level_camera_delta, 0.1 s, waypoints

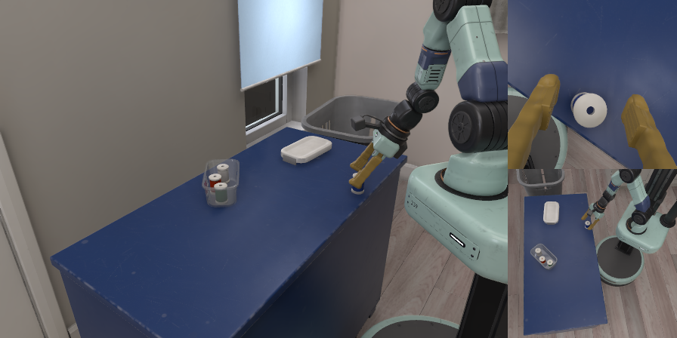R 234 451 846, -47 87 17, 24 -6 97, 60. Camera 502, -1 46 89, 100 3 0

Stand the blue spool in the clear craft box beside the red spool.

R500500500500500501467
